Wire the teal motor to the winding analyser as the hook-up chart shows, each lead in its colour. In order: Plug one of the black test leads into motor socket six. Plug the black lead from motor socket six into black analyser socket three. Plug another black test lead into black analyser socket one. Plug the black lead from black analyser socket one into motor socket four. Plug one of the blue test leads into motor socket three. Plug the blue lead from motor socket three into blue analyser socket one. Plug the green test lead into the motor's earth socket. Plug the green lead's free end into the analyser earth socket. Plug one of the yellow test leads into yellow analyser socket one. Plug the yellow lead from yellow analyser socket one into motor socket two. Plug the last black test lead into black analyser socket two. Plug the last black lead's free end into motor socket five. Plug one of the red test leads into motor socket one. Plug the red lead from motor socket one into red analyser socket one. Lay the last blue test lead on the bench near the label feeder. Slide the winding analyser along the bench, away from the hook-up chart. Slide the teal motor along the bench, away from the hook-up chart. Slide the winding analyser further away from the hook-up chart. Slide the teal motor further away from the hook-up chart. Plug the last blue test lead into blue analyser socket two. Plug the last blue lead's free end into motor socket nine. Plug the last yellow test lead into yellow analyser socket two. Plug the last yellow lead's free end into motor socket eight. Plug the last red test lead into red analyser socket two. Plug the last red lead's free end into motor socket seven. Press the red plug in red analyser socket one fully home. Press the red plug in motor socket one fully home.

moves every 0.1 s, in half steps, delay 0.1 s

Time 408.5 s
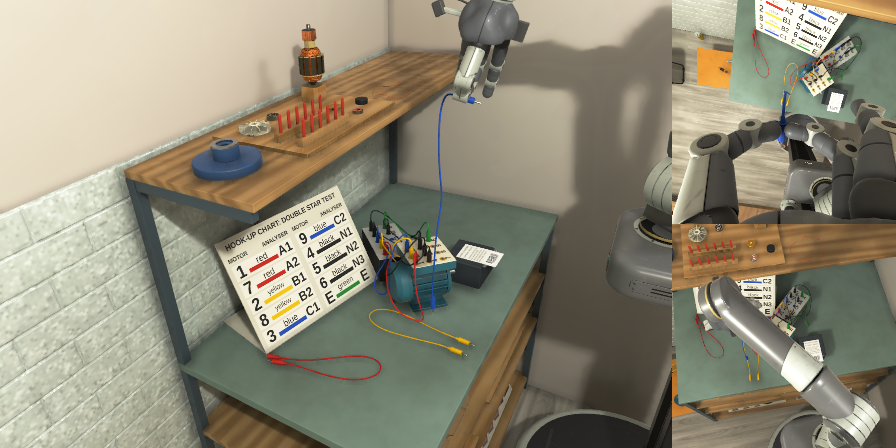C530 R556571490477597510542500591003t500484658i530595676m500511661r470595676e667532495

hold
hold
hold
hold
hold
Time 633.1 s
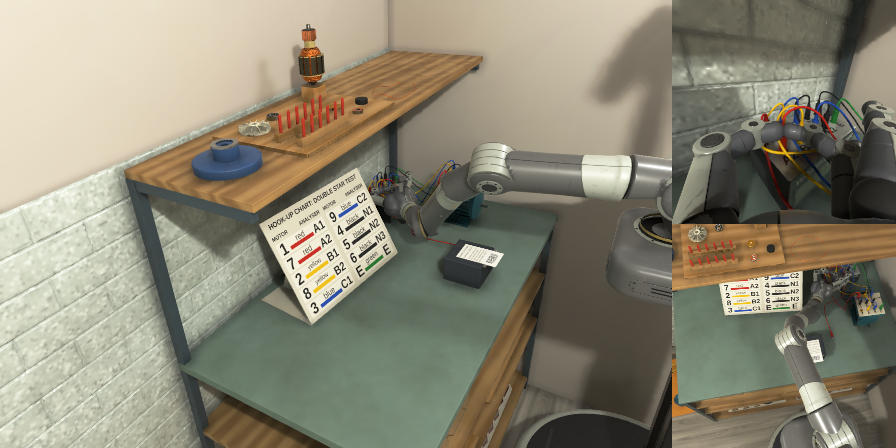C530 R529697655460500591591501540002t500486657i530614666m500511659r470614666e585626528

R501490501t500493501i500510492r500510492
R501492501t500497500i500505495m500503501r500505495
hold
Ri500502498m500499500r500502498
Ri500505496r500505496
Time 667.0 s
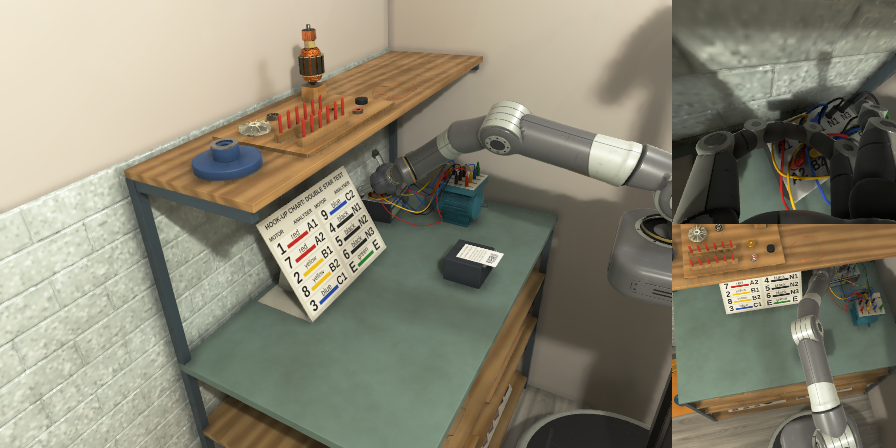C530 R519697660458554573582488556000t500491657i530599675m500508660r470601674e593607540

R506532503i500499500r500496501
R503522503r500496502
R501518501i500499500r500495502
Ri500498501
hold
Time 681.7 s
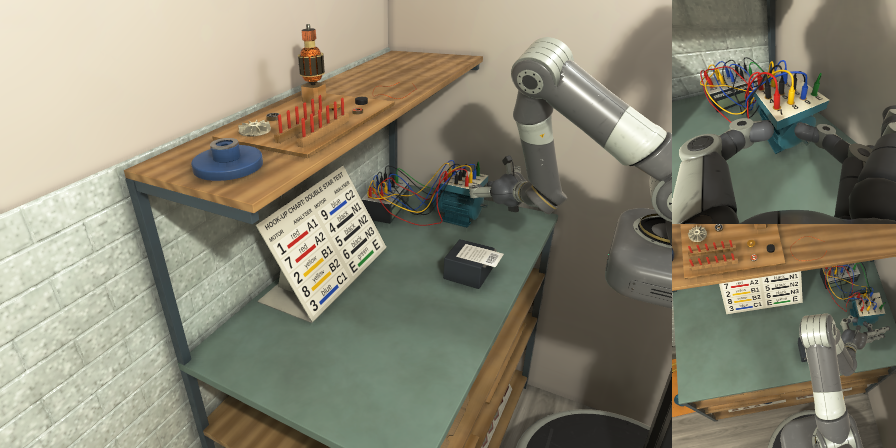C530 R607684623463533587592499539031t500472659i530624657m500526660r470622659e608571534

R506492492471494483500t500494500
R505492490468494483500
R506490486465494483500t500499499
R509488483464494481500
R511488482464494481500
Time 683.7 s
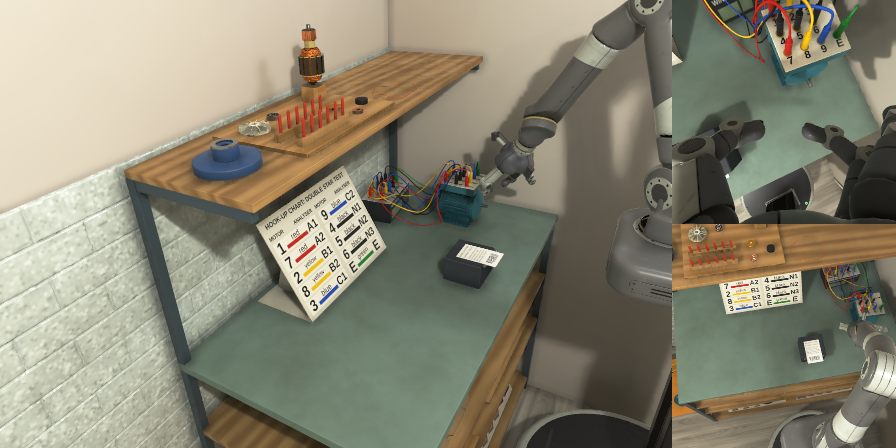C530 R614679610478589541586497552045t500464658i530624657m500533660r470622659e666540533

R503494494493500498500
R502498493493498498500
R503498492493498495500
R503496489492498497500
R505492482486496494500
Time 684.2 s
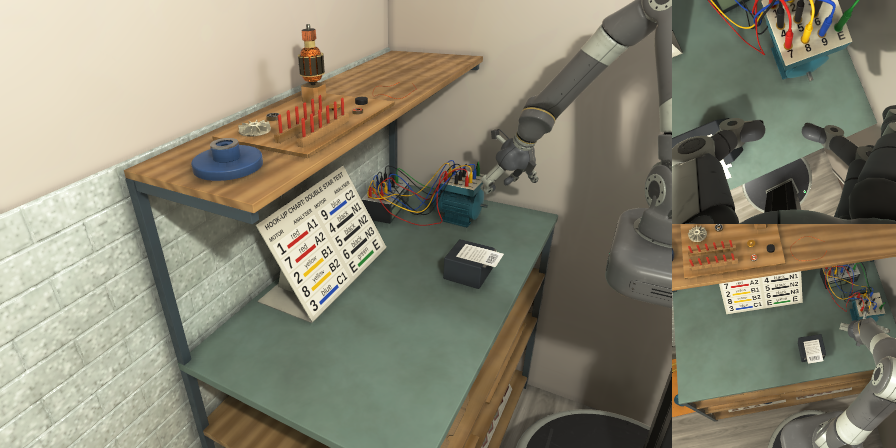C530 R615677607481592535585498553045t500464658i530624657m500533660r470622659e672540535

R512490475479496489500
R514490471476496489500
R510490472478496491500
R505494485486496494500
R503498494
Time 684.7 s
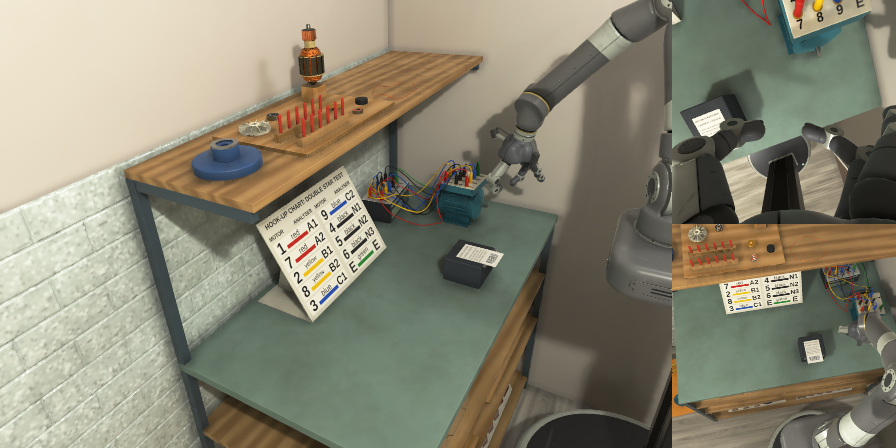C530 R618675600488598518583500556045t500464658i530624657m500533660r470622659e678541536

hold
R500500500
hold
hold
hold
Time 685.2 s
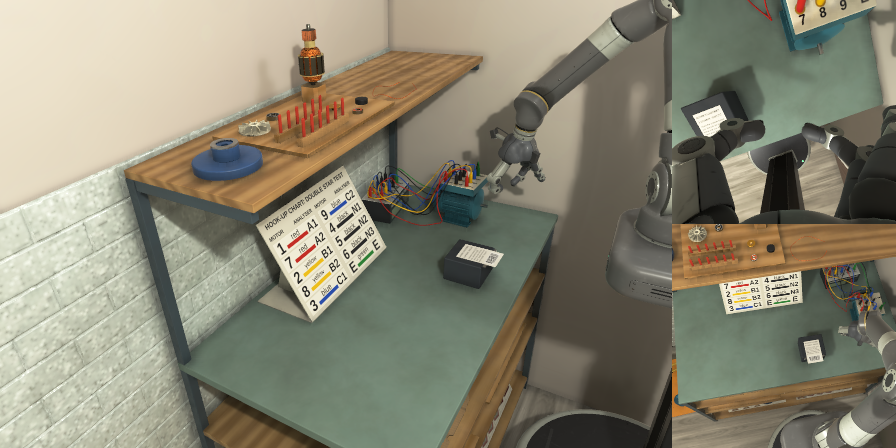C530 R618675600488598517583500556045t500464658i530624657m500533660r470622659e678541537

hold
hold
hold
hold
hold
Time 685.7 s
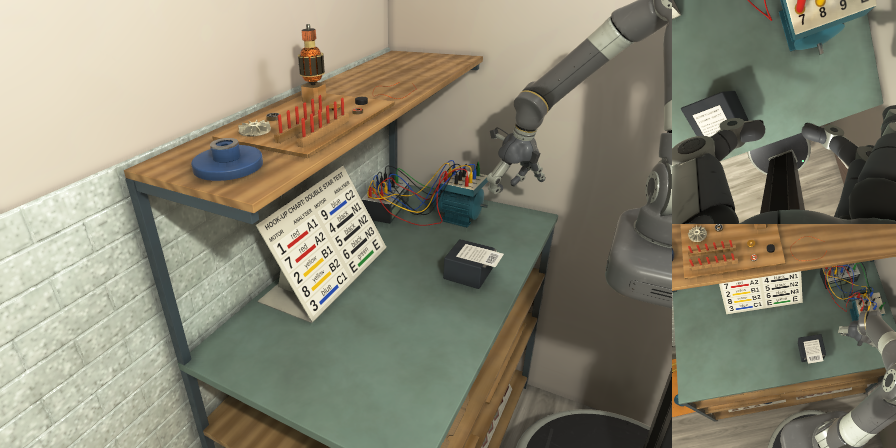C530 R618675600488598517583500556045t500464658i530624657m500533660r470622659e678541537

done
